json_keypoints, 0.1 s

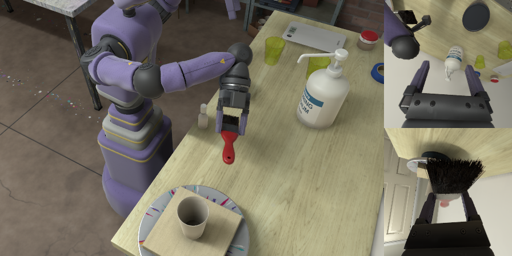R 489 -221 176, 21 -72 -66, 86 46 -21, 48. L 388 23 338, 38 -17 -91, -18 95 -26, 68. Camera 626 -724 801, -27 57 -77, 90 43 0
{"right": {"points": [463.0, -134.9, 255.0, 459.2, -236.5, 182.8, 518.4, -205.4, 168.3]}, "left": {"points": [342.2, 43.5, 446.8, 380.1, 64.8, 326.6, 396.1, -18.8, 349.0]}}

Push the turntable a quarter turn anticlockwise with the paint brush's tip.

{"right": {"points": [454.6, -156.3, 261.8, 443.2, -263.5, 201.5, 496.7, -244.4, 186.2]}, "left": {"points": [341.7, 43.5, 446.6, 379.9, 64.8, 326.5, 395.9, -18.8, 349.1]}}
